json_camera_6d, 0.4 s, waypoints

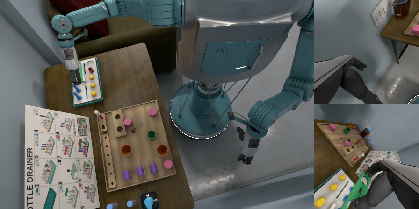R -366 -139 950, -16 44 88, 23 88 -40, 74, tips 16 1 124, 24 91 125, 7 91 125. L 326 157 818, 6 11 99, -3 -99 11, 96, tips 15 12 123, 21 -106 124, 4 -106 125. Base. Camera 1717, -7 -39 -92
{"right": {"position": [-0.366, -0.139, 0.950], "rotation": [0.960, -0.139, 0.242, 0.230, 0.885, -0.405], "gripper": 0.074, "thumb": [0.016, 0.001, 0.124], "index": [0.024, 0.091, 0.125], "middle": [0.007, 0.091, 0.125]}, "left": {"position": [0.326, 0.157, 0.818], "rotation": [-0.997, 0.036, 0.061, -0.029, -0.993, 0.115], "gripper": 0.096, "thumb": [0.015, 0.012, 0.123], "index": [0.021, -0.106, 0.124], "middle": [0.004, -0.106, 0.125]}, "base": [0.000, 0.000, 0.000]}

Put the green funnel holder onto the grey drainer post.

{"right": {"position": [-0.422, -0.212, 0.991], "rotation": [0.974, -0.213, 0.077, 0.225, 0.889, -0.399], "gripper": 0.060, "thumb": [0.016, 0.014, 0.124], "index": [0.024, 0.084, 0.126], "middle": [0.007, 0.086, 0.125]}, "left": {"position": [0.326, 0.157, 0.818], "rotation": [-0.997, 0.036, 0.062, -0.029, -0.993, 0.115], "gripper": 0.096, "thumb": [0.015, 0.012, 0.123], "index": [0.021, -0.106, 0.124], "middle": [0.004, -0.106, 0.125]}, "base": [0.000, 0.000, 0.000]}
